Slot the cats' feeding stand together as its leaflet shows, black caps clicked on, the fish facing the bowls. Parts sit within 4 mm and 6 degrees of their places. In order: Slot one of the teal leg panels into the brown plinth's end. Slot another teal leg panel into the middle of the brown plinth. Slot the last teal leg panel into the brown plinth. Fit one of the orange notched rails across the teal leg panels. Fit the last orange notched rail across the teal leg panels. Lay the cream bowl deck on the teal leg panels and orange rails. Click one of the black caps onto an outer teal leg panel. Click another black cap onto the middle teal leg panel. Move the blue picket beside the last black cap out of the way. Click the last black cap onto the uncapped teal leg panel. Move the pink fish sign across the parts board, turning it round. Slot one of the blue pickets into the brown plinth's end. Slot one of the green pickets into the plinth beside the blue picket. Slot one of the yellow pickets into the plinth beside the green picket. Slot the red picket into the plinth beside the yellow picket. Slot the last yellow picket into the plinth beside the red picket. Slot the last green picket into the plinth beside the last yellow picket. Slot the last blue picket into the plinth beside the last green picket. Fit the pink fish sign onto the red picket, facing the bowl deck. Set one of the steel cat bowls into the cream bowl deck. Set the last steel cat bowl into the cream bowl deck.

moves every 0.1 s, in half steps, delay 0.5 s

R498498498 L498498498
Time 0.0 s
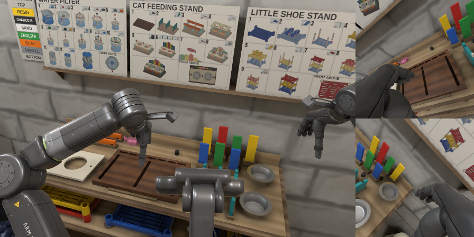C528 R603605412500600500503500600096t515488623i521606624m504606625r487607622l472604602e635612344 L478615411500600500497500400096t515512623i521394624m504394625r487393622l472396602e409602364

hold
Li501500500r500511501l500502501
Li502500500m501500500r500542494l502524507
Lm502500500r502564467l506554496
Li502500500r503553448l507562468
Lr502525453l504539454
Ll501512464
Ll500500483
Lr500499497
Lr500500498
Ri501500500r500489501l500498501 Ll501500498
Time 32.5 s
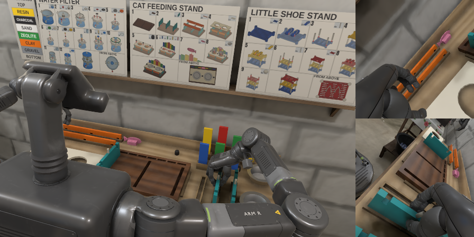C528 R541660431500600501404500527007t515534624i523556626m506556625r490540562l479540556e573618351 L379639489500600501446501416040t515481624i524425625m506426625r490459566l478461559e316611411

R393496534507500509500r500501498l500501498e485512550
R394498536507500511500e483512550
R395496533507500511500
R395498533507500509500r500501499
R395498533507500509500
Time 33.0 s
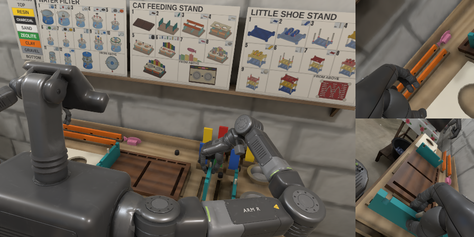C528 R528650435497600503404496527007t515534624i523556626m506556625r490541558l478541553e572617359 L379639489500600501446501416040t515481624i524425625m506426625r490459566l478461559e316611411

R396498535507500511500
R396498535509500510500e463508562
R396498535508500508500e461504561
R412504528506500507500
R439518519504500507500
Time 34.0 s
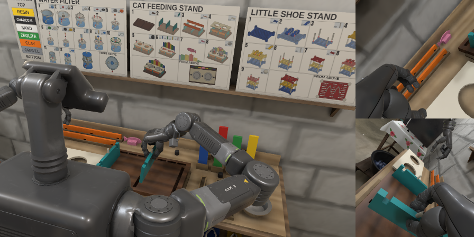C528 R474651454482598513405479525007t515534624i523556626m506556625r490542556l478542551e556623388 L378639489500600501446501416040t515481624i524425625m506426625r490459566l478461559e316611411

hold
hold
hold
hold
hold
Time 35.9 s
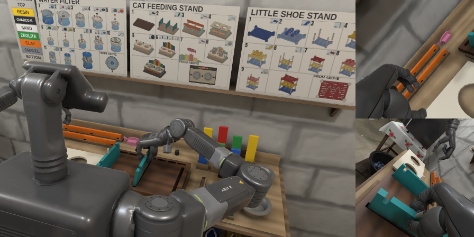C528 R472656455481597514405478523007t515534624i523556626m506556625r490542556l478542551e556626388 L378639489500600501446501416040t515481624i524425625m506426625r490459566l478461559e316611411

R479504500492502477500
R479506500490502478500
R484504502489500484500
R492504502490500492500
R497504503489500499500
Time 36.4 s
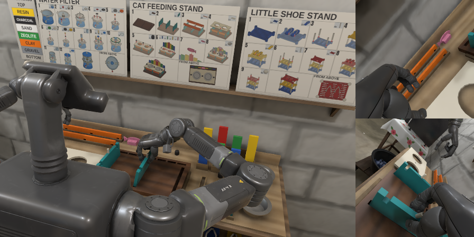C528 R472657454487598512404484525007t516533624i523556626m506555625r490542556l478542551e554624390 L378639489500600501446501416040t515481624i524425625m506426625r490459566l478461559e316611411

R501506504492500500500e491498511
R504508505494500502500e493500506
R503512503e497504503
R502510501
R501508498
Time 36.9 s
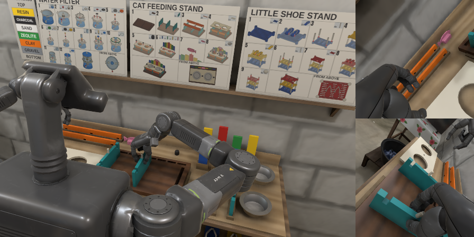C528 R469659455500600503403499526007t515534624i523556626m506556625r490543556l478542551e548620397 L378639489500600501446501416040t515481624i524425625m506426625r490459566l478461559e316611411

hold
R501500498
hold
hold
R501498498t500508498i500496499m500496499
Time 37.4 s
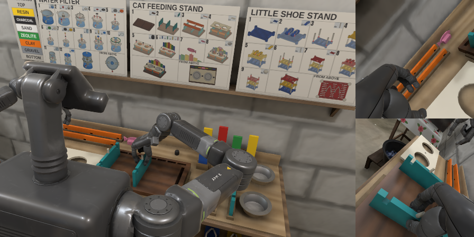C528 R469662456500600500403500526007t515534624i523556626m506556625r490543556l478542551e547621398 L378639489500600501446501416040t515481624i524425625m506426625r490459566l478461559e316611411

R501496498t499500500i500499500m500499500
R501494498t500499500i500501500m500501500
R501490498t500498500i499502500m500502500
R501472498t500499500i499503500m500503500
R503450497t500498500i500503500m500503500
R516426491t500493500i500510500m500509500r500498503l501498502
R537418486t500492499i501510499m500510499r500497504l501497503
R570434475t501495500r500498507l501498505e539470462
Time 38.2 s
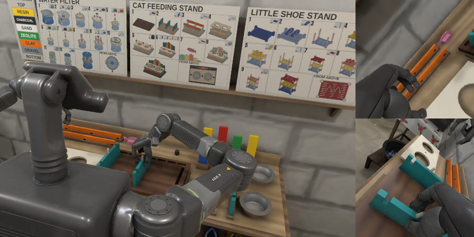C528 R469662456500600500403500526010t515531625i524557626m506557626r490543556l478542551e547621398 L378639489500600501446501416040t515481624i524425625m506426625r490459566l478461559e316611411

R597462467e553482444
R610476461r500500504l500500503e558492432
R612482461m501501500e553498429
R610480461r500500502l500500502
R610480461r500500502
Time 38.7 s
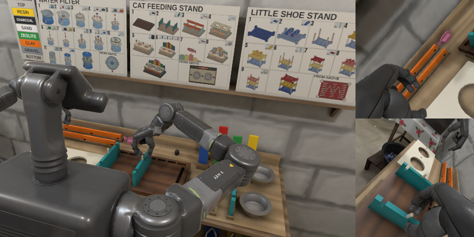C528 R474647454500600500403500526027t514525624i523567625m506567625r490540559l479539553e552614395 L378639489500600501446501416040t515481624i524425625m506426625r490459566l478461559e316611411

R610478461500502500500l501500502
R610478461
R609480460e526488437
R612480461
R610480461
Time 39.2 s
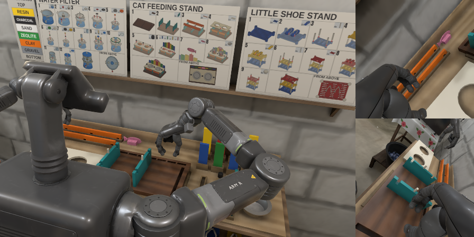C528 R501641445499600500403499526030t515524625i524569625m507570625r490540565l478539558e565613376 L379639489500600501446501416040t515481624i524425625m506426625r490459566l478461559e316611411

R610488461499500498500
R602514464
R592542466
R574570473
R557582480e504514470
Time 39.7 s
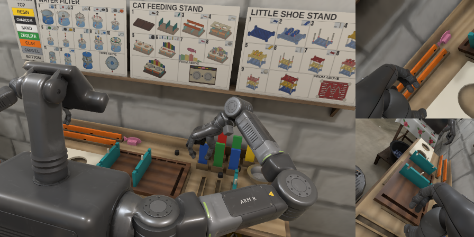C528 R530636435499600501404499527030t515524625i524569625m507570625r490540566l479539559e572611360 L379639489500600501446501416040t515481624i524425625m506426625r490459566l478461559e316611411

R532576487e502510479
R514560492
R503534497
hold
hold
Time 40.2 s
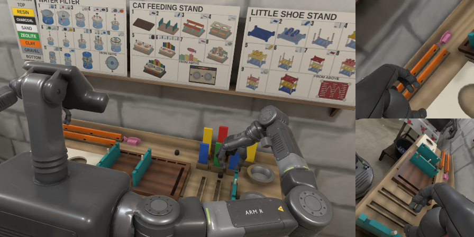C528 R553645427499600500404499527030t515524625i524569625m507570625r490540566l479539559e574614349 L379639489500600501446501416040t515481624i524425625m506426625r490459566l478461559e316611411

hold
hold
hold
R498496499
hold
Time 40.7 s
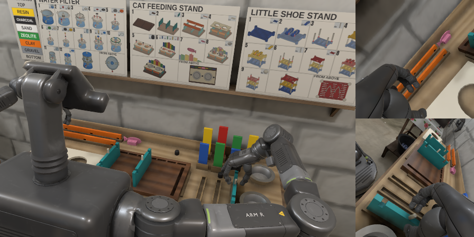C528 R557656426500600500404500527030t515524625i524569625m507570625r490540566l479539559e574616348 L379639489500600501446501416040t515481624i524425625m506426625r490459566l478461559e316611411

hold
R498498499
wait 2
R499514498t500506499i500496500m500496500
R499528498500502500500
R499536498i500496500m500496500
R499530498t500503500i500496500m500496500
R498518499t500503500i500496500m500496500
R498506499i500496500m500496500
Rt500503500i500496500m500495500
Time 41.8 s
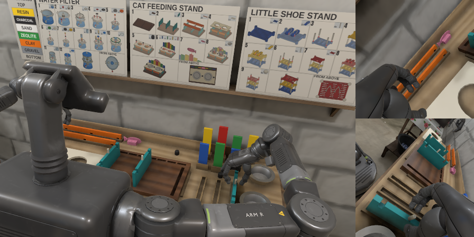C528 R556658426500600500404500527026t515527624i524567625m507568625r490540566l479539559e574616348 L379639489500600501446501416040t515481624i524425625m506426625r490459566l478461559e316611411

Rt500503500i500496500m500495500
Ri500496500m500495500
Rt499503500i500496500m500495500
Rt499499500i500495500m499500500
Rt500501500i499500500m500499500
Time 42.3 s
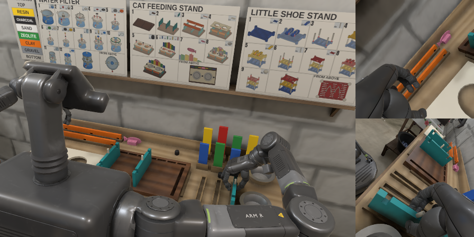C528 R556664426500600500404500528015t515532624i524561625m507562625r490540566l479539559e574618347 L379639489500600501446501416040t515481624i524425625m506426625r490459566l478461559e316611411

Rt501507498i499498499m500497498r500500499l500500499
R499488498t501514496i499497498m500494497r500500497l500500498
R499470498t501516495i499494498m499493497l501500497
R498450499r500500497
R494436500i499493498m499493497r500500497l501501497
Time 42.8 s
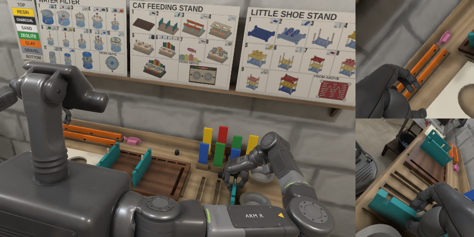C528 R556663426500600500404500528010t515532625i524556626m506557626r490540566l479539559e574618347 L379639489500600501446501416040t515481624i524425625m506426625r490459566l478461559e316611411

R471442508501500504500t501513496
R436458524504500507500r500500497l500500498
R408480534507498511500r500501497l500500498e496500524
R396490537510498512500
R394496537510500514500
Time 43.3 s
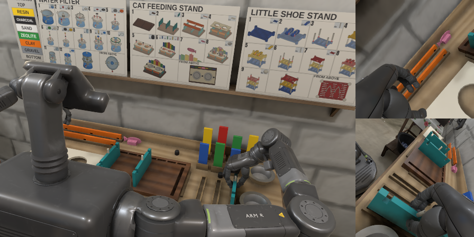C528 R556657426500600500404500528007t515534624i524557625m506557625r490540563l479539556e574616348 L379639489500600501446501416040t515481624i524425625m506426625r490459566l478461559e316611411

R392498536510500514500r500501498l500501498
R394498536510500514500
R394498537510500514500e487512543
R410506533510500512500r500501499l500501499
R436516522508500508500
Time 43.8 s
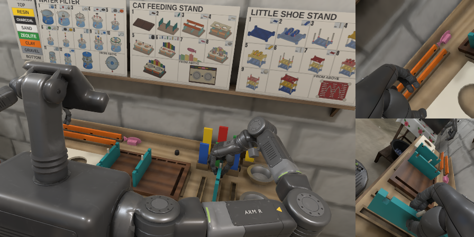C528 R536650434492600505404491527007t515534624i524556625m506557625r490541559l479540553e573617354 L379639489500600501446501416040t515481624i524425625m506426625r490459566l478461559e316611411

R465522510
hold
hold
hold
R501498498501500502500
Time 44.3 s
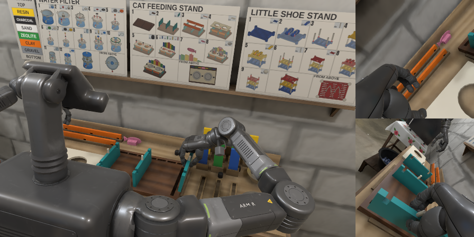C528 R510651444482597513406479525007t515534624i524556625m506557625r490542557l478541551e570621364 L378639489500600501446501416040t515481624i524425625m506426625r490459566l478461559e316611411

hold
hold
hold
hold
hold
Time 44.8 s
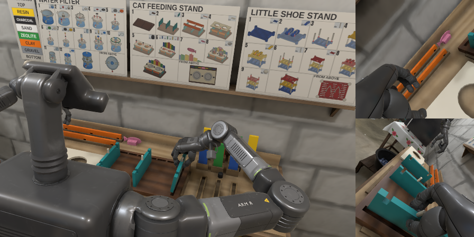C528 R507653445481597514406478525007t515534624i524556625m506557625r490542556l478541551e569622364 L379639489500600501446501416040t515481624i524425625m506426625r490459566l478461559e316611411

R502498499
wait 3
R501508498501498504500
R503518497502498506500
R505516496
R503506497
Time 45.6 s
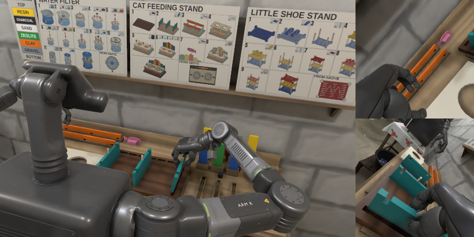C528 R508653445480597514406477525007t515534624i524556625m506557625r490542556l478541551e569622364 L379639489500600501446501416040t515481624i524425625m506426625r490459566l478461559e316611411

R505500496
R507500496
R505500496499500498500
R501500496498500494500
R493500496496500487500
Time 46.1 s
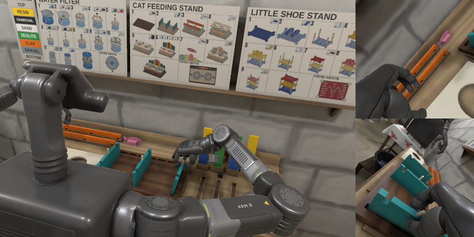C528 R508656445477596515406474524007t515534624i524556625m506557625r490542556l478541551e569624363 L379639489500600501446501416040t515481624i524425625m506426625r490459566l478461559e316611411

R485500498495500481500
R479502500492502477500
R477506500490502478500
R484506502489502484500
R490504503490500492500
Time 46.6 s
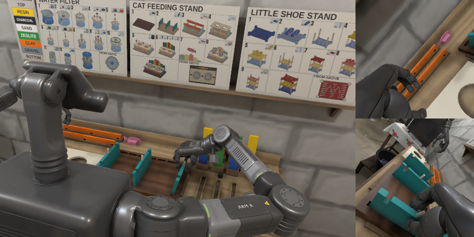C528 R509657444482597513405479525007t515534624i524556625m506556625r490542556l478541551e569623364 L379639489500600501446501416040t515481624i524425625m506426625r490459566l478461559e316611411

R497504505491500498500e491492521
R501504504492500500500
R501508504494500502500
R501512504
R502512501
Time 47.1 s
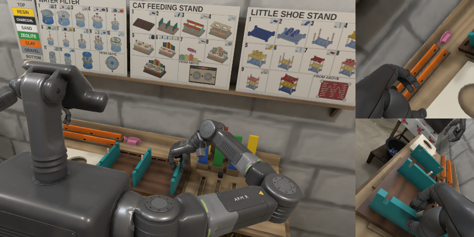C528 R505659445497600505404496527007t515534624i524556625m506556625r490542556l478541551e567620372 L378639489500600501446501416040t515481624i524425625m506426625r490459566l478461559e316611411

R502508499
hold
Rt502514496i498493497m500494498r499501499
hold
hold
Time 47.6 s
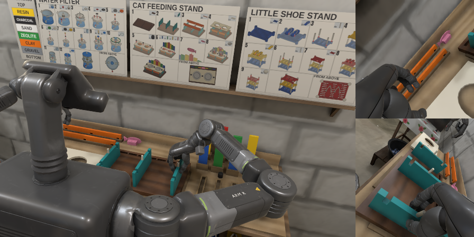C528 R505662446496600500404496527007t515534624i524556625m506556625r490542556l478541551e565621374 L378639489500600501446501416040t515481624i524425625m506426625r490459566l478461559e316611411

Rt501507498i499496499m500497499 L505510517500496500500t500494500i500505500m500505500
R501498498t499500500i501500500m499500500r501499500 L506524538500490500500
Rt500499500i500501500m500501500 L510538559502484499500i500505500m500505500
R501494498t500498500i500502500m500502500 L512546573502480499500t500495500i500505500m500505500
R501482498t500498500i500502500m500502500 L514552581502478499500t500496500i500505500
R501462498t500497500i500503500m500503500 L514552581502478499500t500497499i500502499m500502499
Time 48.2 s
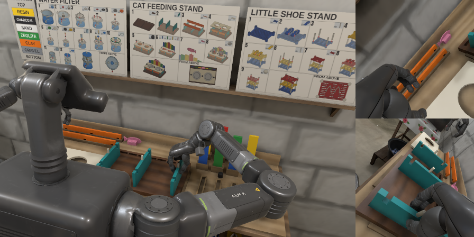C528 R505662446496600501404496527007t515534624i524557625m506557626r489543556l478541551e565621374 L378639490500600501447501415039t515480624i524426625m506427625r490459566l478461559e316611412

R504434499499498498500t500492500i500509500m500509500r500498502l501498502 L514552579504478499500t501488497i499506498m500506498r500500498l501500498
R510416499501494496500t500494500i500509500r500499506l501498505 L512554573504480501500t500498500i500502500m500501500r500501500l501500500
R526430503501484489500l500499504 L509556554504486501500t500492498i500505499m500504499r500500499l501500499
R539456508500474484500r500499504l500499503 L505556534502490499500t501489497i499506499m500506498r500500497l500500497
R549472511499470480500r499500502l500501503e484470531 L502554516502494499500t499504501i500498501m500498501r500500501l500500501e513514509
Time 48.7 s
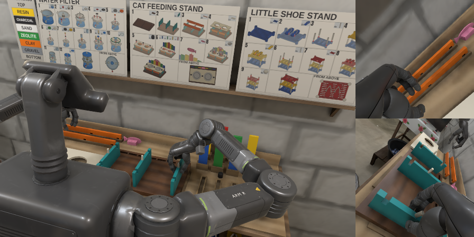C528 R505659446496600500404496527013t515531625i524559625m506559626r490542556l478541551e566620374 L382652509501600501462501408023t515472624i524434625m506434625r490459566l478461559e326616423

R549476511500468479500r499500502l500500503 L501544504
R550480509500468479500r500500502l500500503 L498524499r500500502l500500502
R550480509500468479500r500500502l500500502 Lr500500501l500500501
R551480511499470480500r500500502
R548482510499472480500r500500502l501500501 L501496498
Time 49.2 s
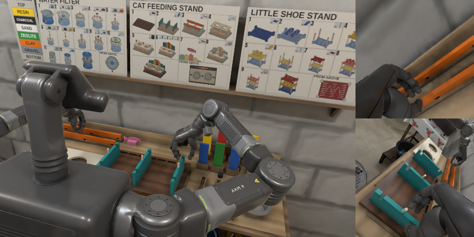C528 R513644448507600501401507511028t515525625i524568625m506568626r490540562l478539556e563612380 L384667522501600502473502404005t516461622i523440624m506440623r490460563l479461557e334622431

R539484508500476484500
R528488505501482487500
R515492502500490494500
R506496498
hold
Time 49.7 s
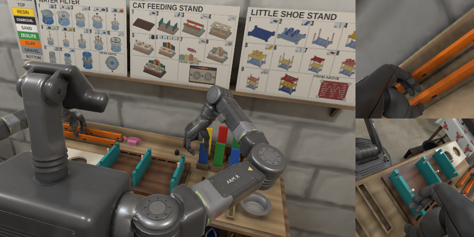C528 R526640451523597505404524484028t515525625i524568625m506568626r490541565l478540559e559606386 L383670522501600503473503404021t515471624i523435626m506435625r490460566l478461560e334622430

hold
L501504498t500495500i500506500m500505500
L501510498
L501510498t500495500i500506500m500505500
Lt500496500i500506500m500505500
Lt500496500i500506500m500505500
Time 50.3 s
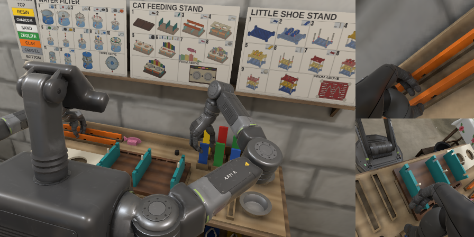C528 R530638452528596507407529476028t515525625i524568625m506568626r490540566l479539559e558605388 L383670522501600503473503404021t515471624i523435626m506435625r490460566l478461560e334622430

Lt500496500i500507500m500505500
Lt500501500i500501499m500506500
Lt501494498i499505498m500502498
Lt502487496i498507497m500504497r500500497l501500497
Lt502482494i498508497m500505496
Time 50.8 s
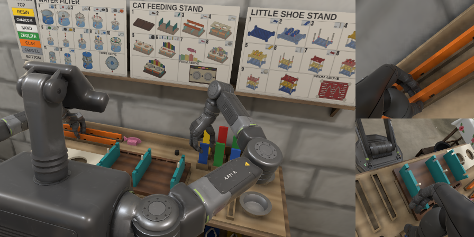C528 R530638452528596507407529476028t515525625i524568625m506568626r490540566l479539559e558605388 L384672522501600503473503404008t515466625i524443626m506442626r490460566l478461560e334623430

Lr500500497
L501492498i498509497r500500497l501500497
L501484498r500500497
L499474498m499506497
L499470498r500500497l500500498
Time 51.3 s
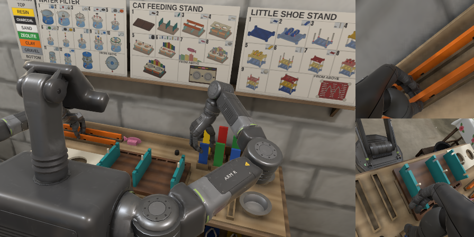C528 R530638452528596507407529476028t515525625i524568625m506568626r490540566l479539559e558605388 L384672522501600503473503404006t515465625i524445626m506444625r490460564l479461558e334623430

L499466498
L501464498
L501470498r500499498l500499498
hold
hold
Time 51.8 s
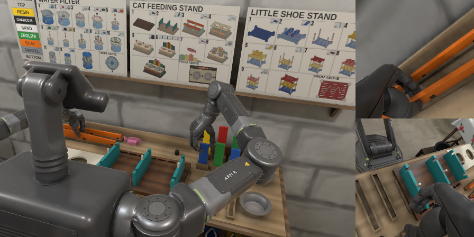C528 R530638452528596507407529476028t515525625i524568625m506568626r490540566l479539559e558605388 L384669522501600503473503404005t515464624i523445626m506444625r490460560l479461554e334622430

Lr500499499l500499499
hold
L501492498
L509472493r499499499l500499499
L520452488498500501500
